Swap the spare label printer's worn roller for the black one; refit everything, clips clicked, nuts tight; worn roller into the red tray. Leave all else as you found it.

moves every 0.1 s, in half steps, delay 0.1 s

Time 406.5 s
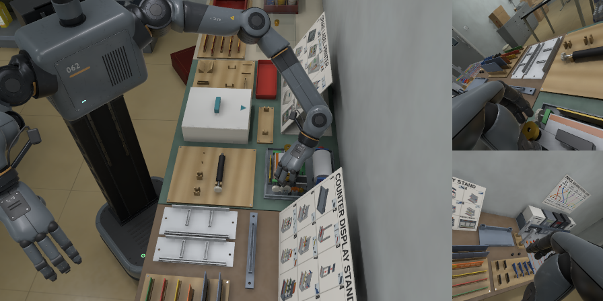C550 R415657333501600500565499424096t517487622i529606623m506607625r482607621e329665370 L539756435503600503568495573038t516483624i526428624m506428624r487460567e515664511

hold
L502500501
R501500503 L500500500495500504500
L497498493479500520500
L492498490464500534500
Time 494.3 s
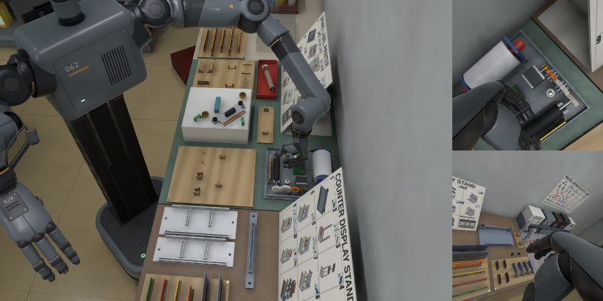C550 R414657332501600500565499424096t517487622i529606623m506607625r482607621e328664370 L537756450432573507427432507028t517476624i525431624m506431625r487460565e514661518

hold
Lt500504501i501494502m500504498
Lt500515502i502483503m500516486
Lt500528501i503472501m500523470
Lt500531497i503472497m500518460
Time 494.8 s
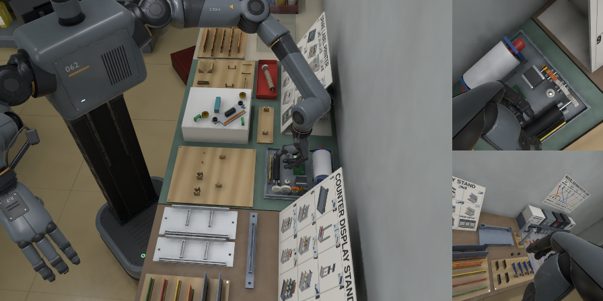C550 R414657332501600500565499424096t517487622i529606623m506607625r482607621e328664370 L537756450432573507427432507037t517485625i527419627m506443615r487460566e514661518

Lt500523496i502481496m500508468
Lm500503485
Lm500501494
Lm500500496
hold
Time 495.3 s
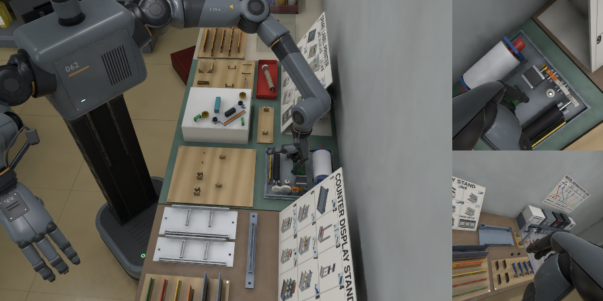C550 R414657332501600500565499424096t517487622i529606623m506607625r482607621e328664370 L537756450432573508427432507071t516513622i529395624m506457577r487460566e514661518

L500494500t500491502i499508502
L500472500t501488502i499513501
L499448502500496500500t500488501i498515499
L493438507499478494500t500489497i499511495
L484444513496456488500t500489491i499511489
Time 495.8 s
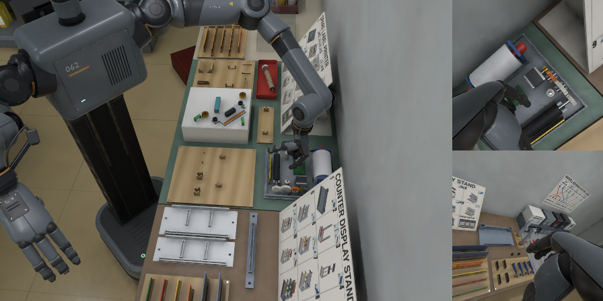C550 R415657332501600500565499424096t517487622i529606623m506607625r482607621e328664370 L537749450433574505427432505050t517500624i528410624m506456575r487460566e514655522

L472466522495430482500t500487485i499512486
L462486530496412478500t500489487i499510489
L454496534498408474500t500490492i499510495
L447498534503410475500t500490497i499509499
L439500536506412477500t500489499i499505500
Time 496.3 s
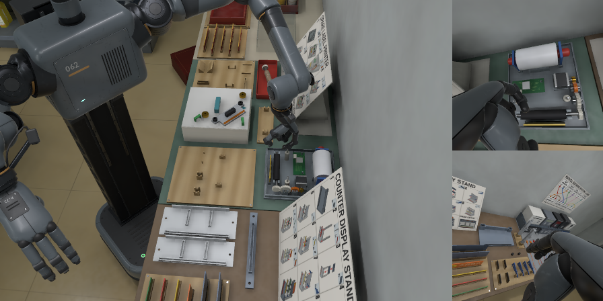C550 R414657333501600500565499424096t517487622i529606623m506607625r482607621e328664370 L528743456461584463429447454023t517482608i526428609m506456575r487460566e509643537

L432500538510412478500t500492500i499505500e499492497
L422500543515408479500t500503500i500502499e510500482
L410500549518404481500t501501499i500505498m500500498r500500498e516520470
L401500555521402483500t500501500i500502500m500500501r500500501
L397500558525408488500t500497500m500500501r500500501
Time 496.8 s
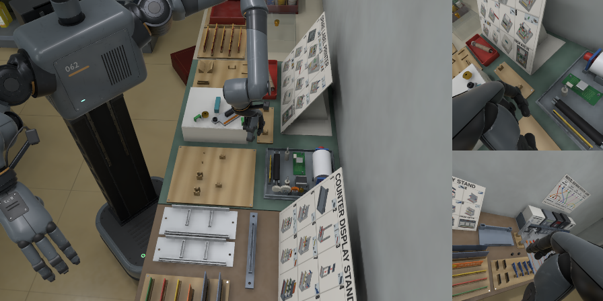C550 R414657332501600500565499424096t517487622i529606623m506607625r482607621e328664370 L509743468513591462482464408013t518476607i526435608m506456574r487460565e510645533

L397500558525412493500t500499500
L396500559525416495500t500496499i499505499m500500498r500500499
L396500559524422500500t500499500i500500501m500500499r500500499
L397502560522426503500t500497499i500502499
L399502561520430506500t500500501i500497501m500500501r500500501e496516509
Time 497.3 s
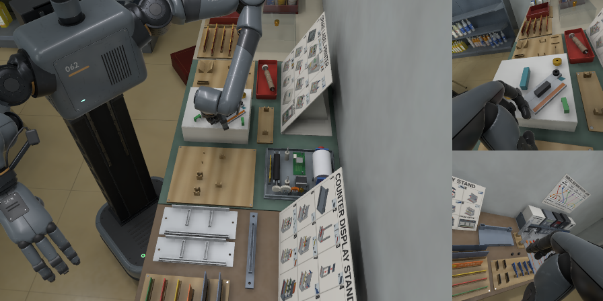C550 R414657332501600500565499424096t517487622i529606623m506607625r482607621e328664370 L482743485533594501552482417009t518472607i525438609m506456574r487460566e512655528

L403500559519434508500i500498500
L420506549515444506500
L444518535511462505500
L470520518507480505500
hold
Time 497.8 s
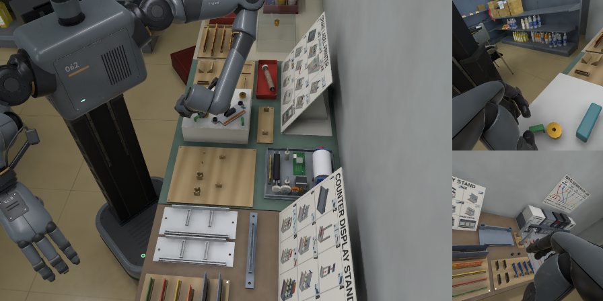C550 R414657333501600500565499424096t517487622i529606623m506607625r482607621e328664370 L462745499523594527586494449009t517472608i526435609m506456575r487460567e511658532

hold
hold
hold
L500524500499494502500
L501546498499488502500
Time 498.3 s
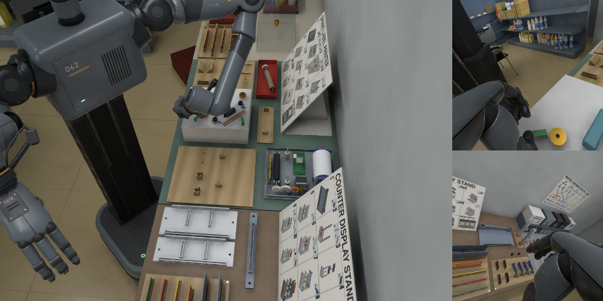C550 R414657332501600500565499424096t517487622i529606623m506607625r482607621e328664370 L461748499521594528587495452009t517472608i526435609m506456575r487460567e511659532

L501546498
L501534498500496500500
L500518500
L499506502
hold
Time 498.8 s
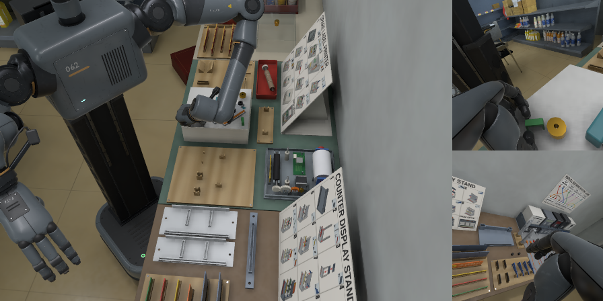C550 R414657332501600500565499424096t517487622i529606623m506607625r482607621e328664370 L461755499519594529589496456009t517472608i526435609m506456575r487460567e510663531

L500500500
Lt500497500i500503500
Lt500495500i500505500
hold
Li500505500
Li500505500
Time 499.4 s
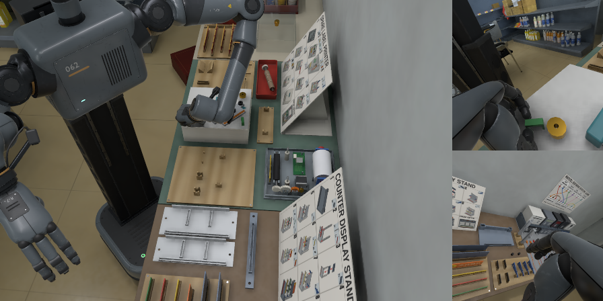C550 R414657332501600500565499424096t517487622i529606623m506607625r482607621e328664370 L461755499519594529589496455003t518468608i525440609m506456575r487460567e510663531

Lt500498500i500505500
Lt500497500i500505500
Lt500500499i500501499
Lt501497497i500503497m500500498r500500498
Lt501494496i500506495m500500497r500500497
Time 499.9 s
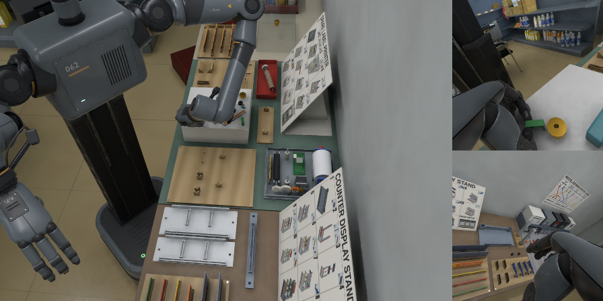C550 R414657332501600500565499424096t517487622i529606623m506607625r482607621e328664370 L461755499519594529589496455000t517467608i525444609m506456575r487460567e510663531

L500496500t501493497i500506497m500500497r500500497
L500474500t501493498i500506497m500500497r500500497
L505452496500502500500m500500497r500500497
L532450486500510500500i499507497m500500497r500500497
L564464471500520500500m500500497r500500497
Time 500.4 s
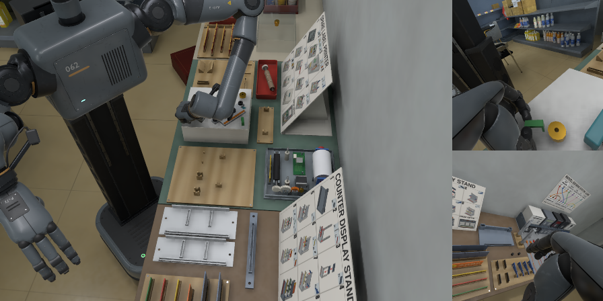C550 R414657332501600500565499424096t517487622i529606623m506607625r482607621e328664370 L462749498519594529589496454000t517466607i525445609m506456570r487460562e511658532

L593482457502530501500
L610494450502534501500m500500497r500499497
L614500448500536500500
L617500447500538500500t502493497m500500497r500499498
L616500449501538498500e512498455
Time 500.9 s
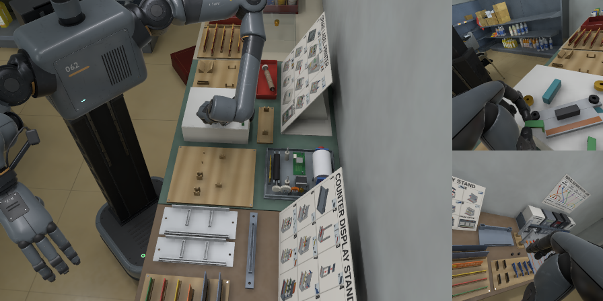C550 R415657332501600500565499424096t517487622i529606623m506607625r482607621e328664370 L489745486526594522572496431000t517466607i525445609m506456565r487459558e513657525

L613500449499538497500
L616502449499540497500i500507495m500499499r500499499
L616502449501540498500
L609506451501538498500
L594518458498534499500
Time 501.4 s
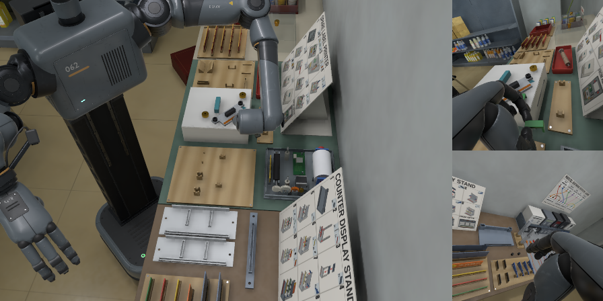C550 R414657332501600500565499424096t517487622i529606623m506607625r482607621e328664370 L520745472532594512544497410000t517466607i525445609m506455563r486458556e515657514

L559546475498522499500
L527570489499510497500
L506578499499504497500
L499568502
L499538502
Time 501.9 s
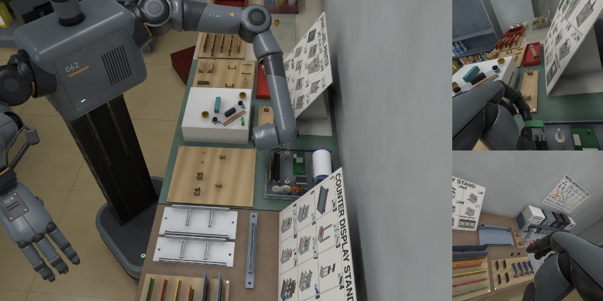C550 R414657332501600500565499424096t517487622i529606623m506607625r482607621e328664370 L531760467534594508532496405000t517466607i525445609m506455563r486457556e514666506

L499512502
hold
hold
L498502499500498500500
L499506497
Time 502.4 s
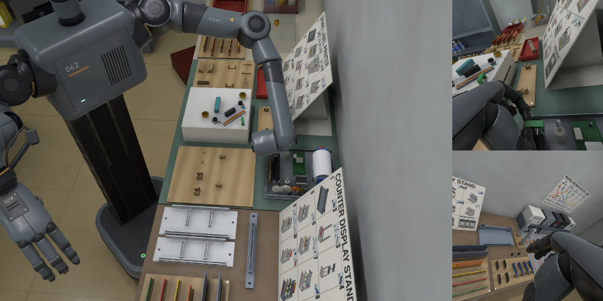C550 R414657332501600500565499424096t517487622i529606623m506607625r482607621e328664370 L531763467534594507531496405000t517466607i525445609m506455563r486457556e514667506

L501506498500498500500
L500506500
L499508502
L499512502
L500512500
